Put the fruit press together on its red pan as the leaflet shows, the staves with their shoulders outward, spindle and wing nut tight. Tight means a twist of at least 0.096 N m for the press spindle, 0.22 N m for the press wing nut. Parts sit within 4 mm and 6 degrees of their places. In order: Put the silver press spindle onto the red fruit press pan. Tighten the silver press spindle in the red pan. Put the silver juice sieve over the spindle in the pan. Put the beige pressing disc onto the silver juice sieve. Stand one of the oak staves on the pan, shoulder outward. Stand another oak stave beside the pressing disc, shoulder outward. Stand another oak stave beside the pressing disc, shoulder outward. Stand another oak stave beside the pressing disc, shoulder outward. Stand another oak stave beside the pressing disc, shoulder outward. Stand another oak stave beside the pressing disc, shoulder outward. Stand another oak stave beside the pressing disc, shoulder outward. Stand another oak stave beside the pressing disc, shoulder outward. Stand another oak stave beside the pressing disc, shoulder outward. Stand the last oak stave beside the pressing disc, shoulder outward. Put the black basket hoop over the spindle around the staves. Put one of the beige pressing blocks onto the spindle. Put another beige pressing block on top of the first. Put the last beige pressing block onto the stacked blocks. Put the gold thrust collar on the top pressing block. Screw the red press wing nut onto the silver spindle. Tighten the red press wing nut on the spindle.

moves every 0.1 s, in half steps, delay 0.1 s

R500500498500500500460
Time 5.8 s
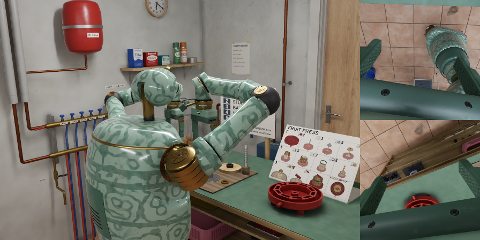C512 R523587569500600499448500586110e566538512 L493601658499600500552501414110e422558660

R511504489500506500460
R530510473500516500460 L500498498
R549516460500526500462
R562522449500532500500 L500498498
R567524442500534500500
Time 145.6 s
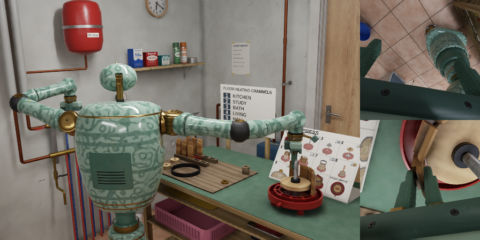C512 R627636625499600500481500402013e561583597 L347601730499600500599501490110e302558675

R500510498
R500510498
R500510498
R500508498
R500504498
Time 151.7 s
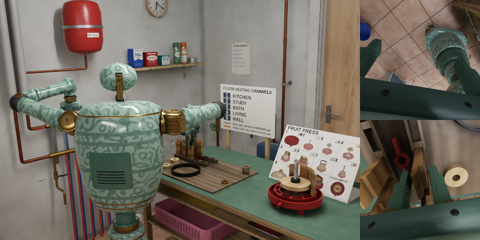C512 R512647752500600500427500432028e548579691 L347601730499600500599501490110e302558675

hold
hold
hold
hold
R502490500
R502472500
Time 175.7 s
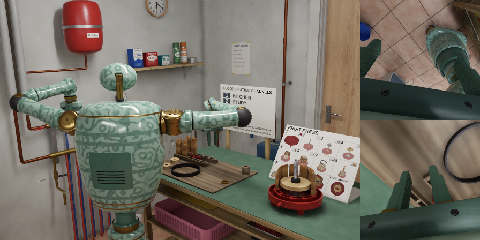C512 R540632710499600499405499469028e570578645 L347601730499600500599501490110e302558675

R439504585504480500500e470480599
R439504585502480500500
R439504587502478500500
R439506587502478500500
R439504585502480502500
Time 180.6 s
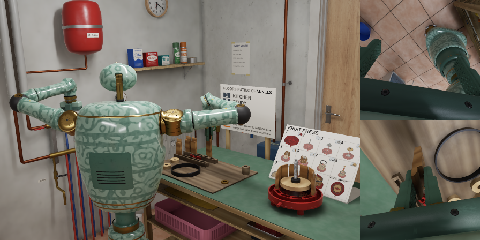C512 R539624707499600501413500450013e570576642 L347601729499600499599501490110e302558675

R557482409498510500500
R557484409498510500500e484540409
R557484411498510498500
R557484411498510500500e474514410
R556484407498510500500e466490405 Le500500500
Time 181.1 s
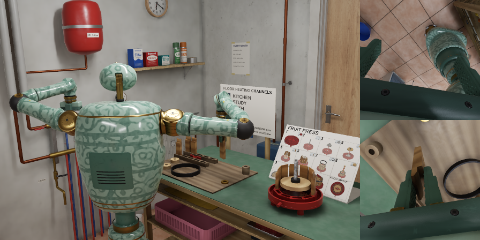C512 R554620683499600501409500458013e568587615 L347601729499600500599501490110e302558675

R558484407498510498500e460474409
R559482409498510498500e457474415
R557482409498510500500e456478427
R557482411498510500500e457482437
R559482409498510500500
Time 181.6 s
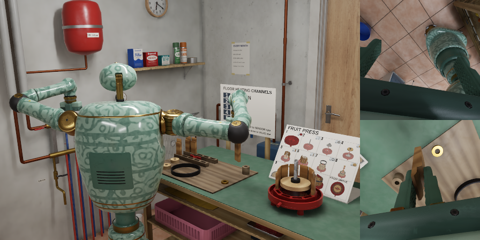C512 R570615658499600501406499467013e557583591 L347601729499600500599501490110e302558675

R558484407498510498500
R557482409498510498500
R557482411500510500500
R559482409500510500500
R557484409498510498500e476478482
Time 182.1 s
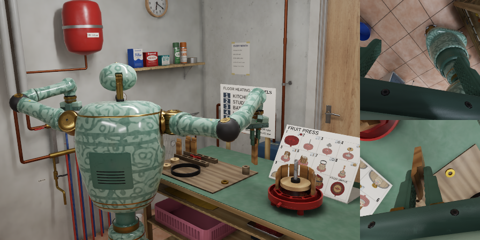C512 R586610634499600501403499476013e545576578 L347601729499600500599501490110e302558675

R557482409498510498500e483480487
R557482411498510498500
R551484417498510498500
R539488435498508500500
R526492456
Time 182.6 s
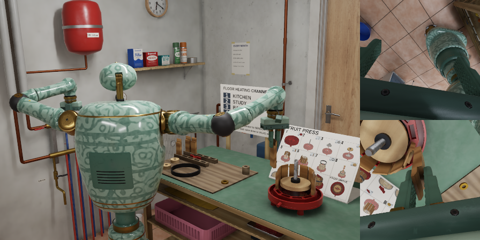C512 R601606610499600501401499485013e541570575 L347601729499600500599501490110e302558675

R512496481500502498500
hold
hold
R502534500496500500500
R504568500494500502500
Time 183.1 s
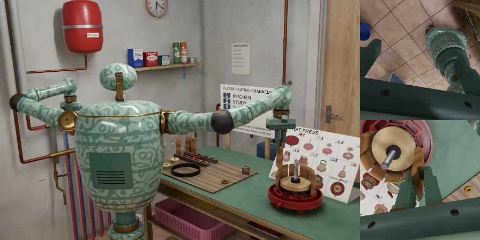C512 R604605605499600501401500487013e541568575 L347601729499600500599501490110e302558675

R504580500e504552498
R502578498e498556494
R500576498e498552496
R498570500e498544498
R500544500e496530498
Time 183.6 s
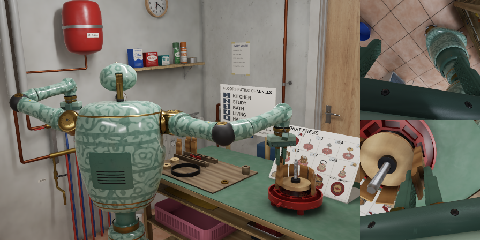C512 R605626604498600498401498487013e542581574 L347601729499600500599501490110e302558675

R500514500
hold
hold
hold
R498502500
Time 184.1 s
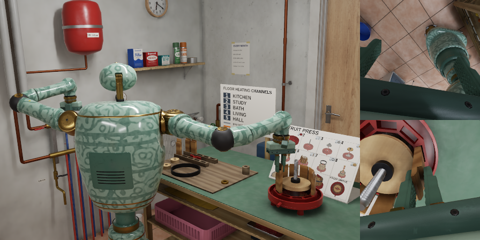C512 R605632605498600498401498487013e541585574 L347601729499600500599501490110e302558675

R498506500
R498508500
R500510500
R500514500
R500512500
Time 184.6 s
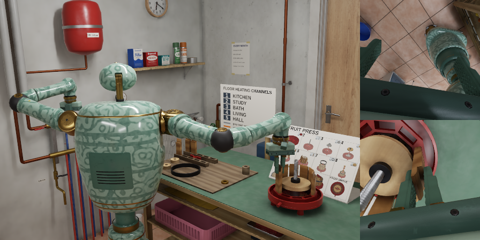C512 R604634605498600498401498487013e541586574 L347601729499600500599501490110e302558675

R500508500
R500508500
R500510500
R502510502
R502510502
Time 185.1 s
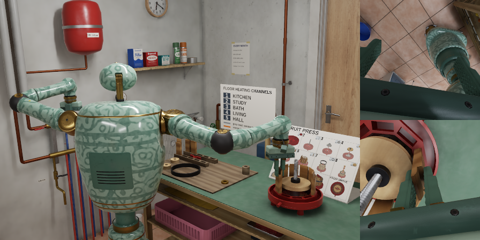C512 R604637605498600498401498488013e541587574 L347601729499600500599501490110e302558675

R500510500
R500510500
R500510500
R500510502
R500510502
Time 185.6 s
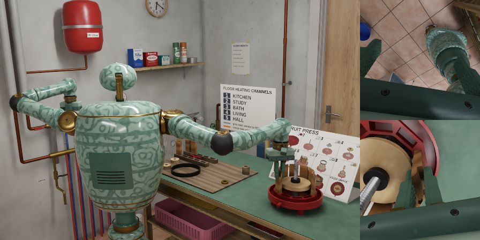C512 R604639605498600498401498487013e541589574 L347601729499600500599501490110e302558675

hold
R502500500
hold
hold
hold
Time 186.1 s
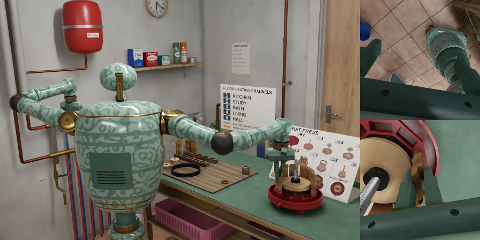C512 R604639605498600498401498488013e541588574 L347601729499600500599501490110e302558675

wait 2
R500502502
R500506502
R502510502
R502512502
R502514502
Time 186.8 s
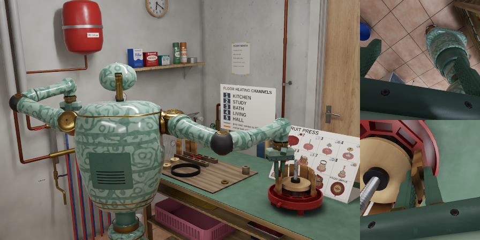C512 R604639605498600498401498487013e541589574 L346601729499600500599501490110e302558675

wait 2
R502506502
R502496502
R500486502
R500478502
R500476502
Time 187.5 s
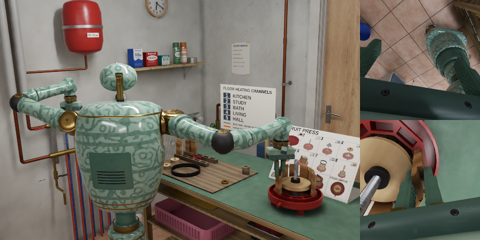C512 R604637605498600498401498488013e541587574 L347601729499600500599501490110e302558675

R500478502
R500486502
hold
hold
hold
R500496502
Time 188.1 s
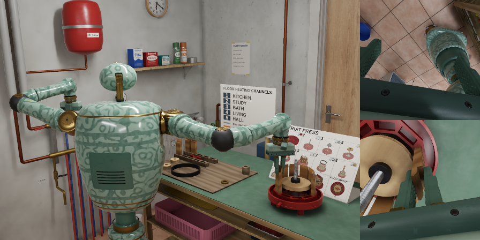C512 R604634605498600498401498487013e541585574 L347601729499600500599501490110e302558675

R502492502
hold
R500502502500500498500
R500508502
R502510502
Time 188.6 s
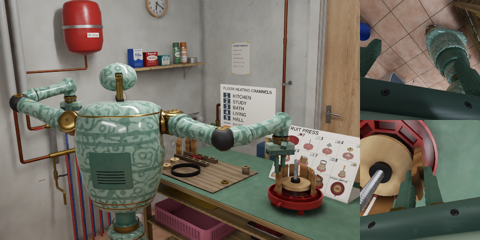C512 R604633605498600497401498488013e541584574 L347601729499600500599501490110e302558675

R502510500
R502510500
R502510502
R502510502
R502510502
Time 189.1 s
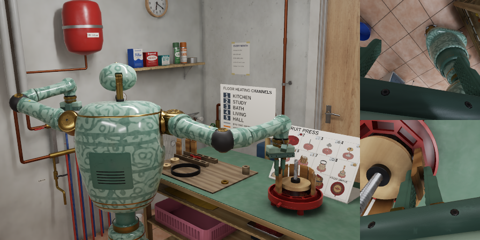C512 R604636605498600497401498488013e541586574 L347601729499600500599501490110e302558675

R502510500
R502510500
R502512502
R502512502
R502510502
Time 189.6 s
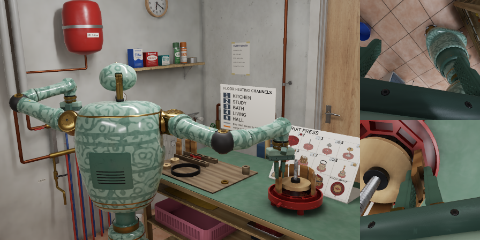C512 R604639605498600497401498488013e541587574 L347601729499600500599501490110e302558675

R502512502
R502500500500500500500
hold
R502502502
R502502502502500498500
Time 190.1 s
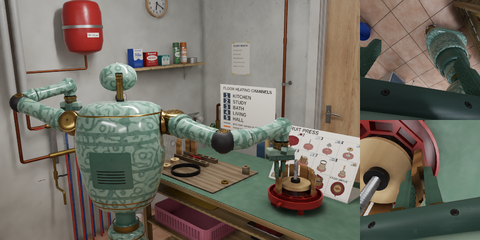C512 R604639605498600497401497488013e541587574 L347601729499600500599501490110e302558675

hold
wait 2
R502504502
R502508502
R502512502
R502514502
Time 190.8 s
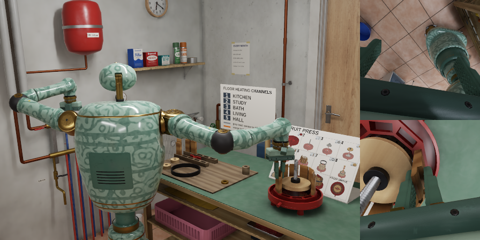C512 R604639605498600497401498488013e541587574 L346601729499600500599501490110e302558675

hold
hold
R502506502
R502496502
R502486502
R502478502
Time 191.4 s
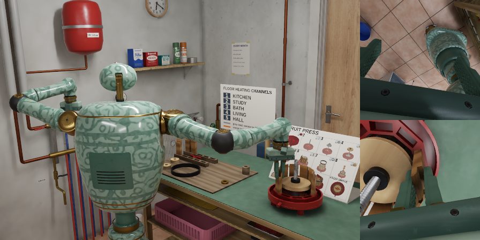C512 R604638605498600497401497488013e541587574 L347601729499600500599501490110e302558675

R500476502
R500478502
R502486502
hold
hold
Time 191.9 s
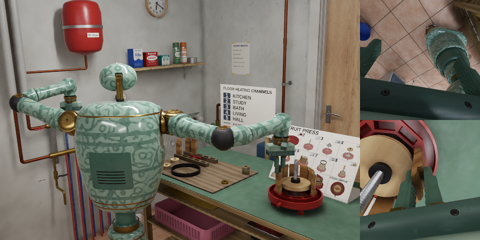C512 R604634605498600497401498488013e541584574 L347601729499600500599501490110e302558675

R500462502
R500424500
R498412500502500498500e502454502
R498414500e500454504
R500418500e503448508
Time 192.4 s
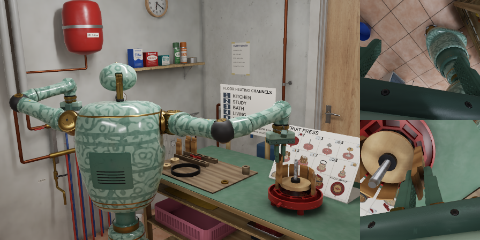C512 R604618605499600498401499488013e541576574 L347601729499600500599501490110e302558675

R500424500e503450510
R498454500
R498484500
hold
hold
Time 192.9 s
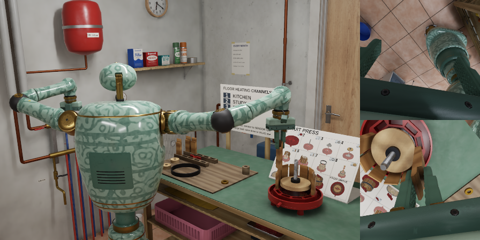C512 R604606605499600498401499488013e541567576 L347601729499600500599501490110e302558675

hold
R500532498
R502566496
R504578498
R502576500
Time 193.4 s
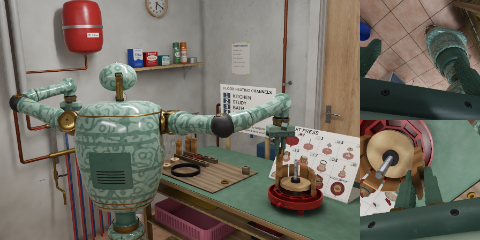C512 R604615605499600498401498488013e541571575 L347601729499600500599501490110e302558675

R500574500e498554496
R500568500500500500500
R500540500
R500512498
hold
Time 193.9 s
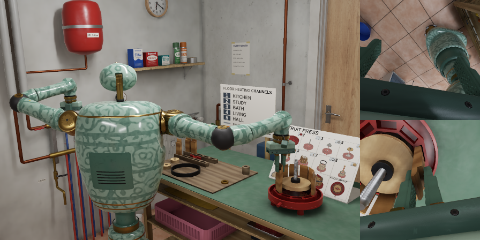C512 R605632605498600498401498488013e541583574 L347601729499600500599501490110e302558675

hold
hold
R498504502
R498508502
R498508500
R500512500
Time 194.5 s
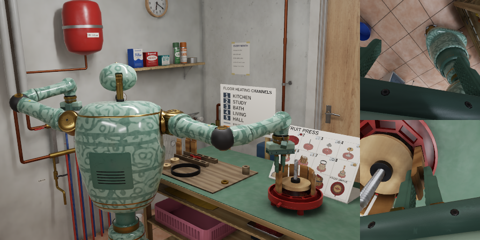C512 R604632605499600498401498488013e541584574 L347601729499600500599501490110e302558675

R502514500
R500510500
R500508502
R500510502
R500510502
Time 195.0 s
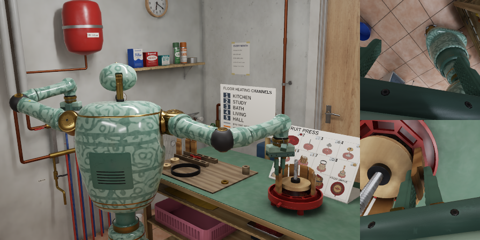C512 R604635605498600498401498488013e541585574 L347601729499600500599501490110e302558675

R500510500
R500510500
R500510502
R500510502
R500510502
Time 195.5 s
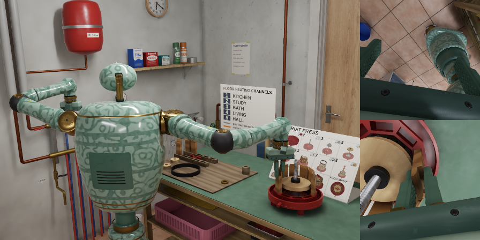C512 R604638605499600498401498488013e541587574 L347601729499600500599501490110e302558675

R500508502
R502512502
R502500500500500500500
hold
hold
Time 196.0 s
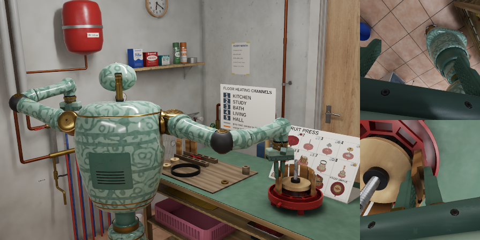C512 R604639605499600497401498488013e541587574 L347601729499600500599501490110e302558675

hold
hold
hold
hold
R500504502502500500500
R500508502
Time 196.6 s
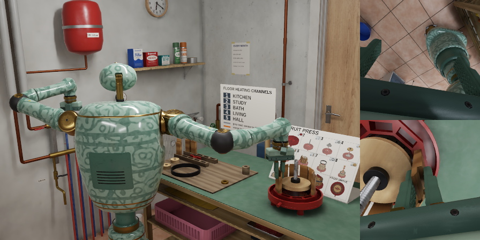C512 R604639605498600498401498488013e541587574 L347601729499600500599501490110e302558675

R502510502
R502514502
R502516502
hold
hold
R502506502
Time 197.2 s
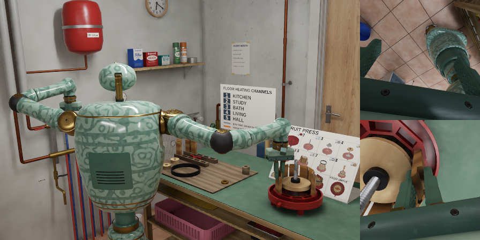C512 R604639605499600498401499488013e541587574 L346601729499600500599500490110e302558675

R502498502
R502488502
R500480502
R500476502
R500478502
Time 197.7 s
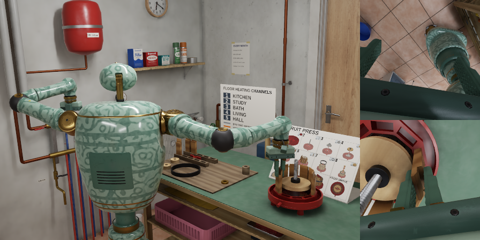C512 R604636605498600498401498488013e541585574 L347601729499600500599501490110e302558675

R500486502
hold
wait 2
R502494500
R502492500
R502498500
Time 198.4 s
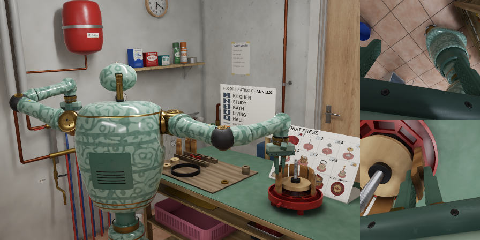C512 R604634605498600498401498488013e541583574 L347601729499600500599501490110e302558675

R502504500
R502508500
R502510500
R502512500
R502512500
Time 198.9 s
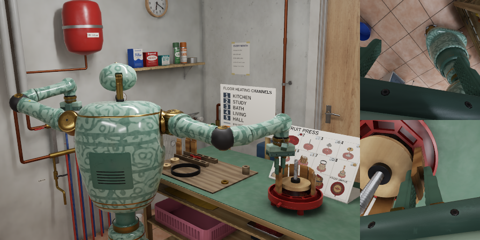C512 R604635605498600498401498488013e541584574 L347601729499600500599501490110e302558675

R502510500
R502510500
R502510500
R502510500
R502510500
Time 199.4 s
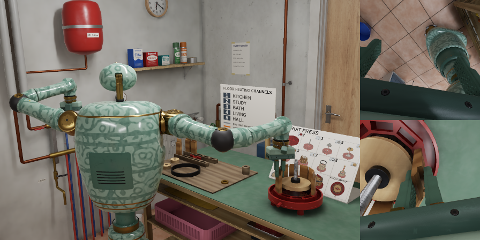C512 R604638605498600498401497488013e541585574 L347601729499600500599501490110e302558675

R502510500
R502510500
R502512500
R502502500500500500500
hold
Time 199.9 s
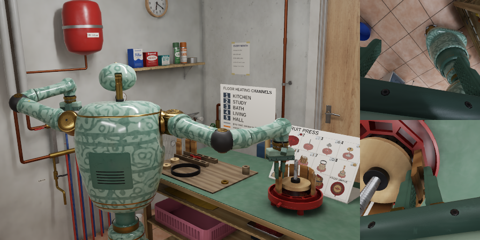C512 R604639605498600498401498488013e541586574 L346601729499600500599500490110e302558675

hold
R502502500
hold
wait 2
R502504500500502498500
R502508500
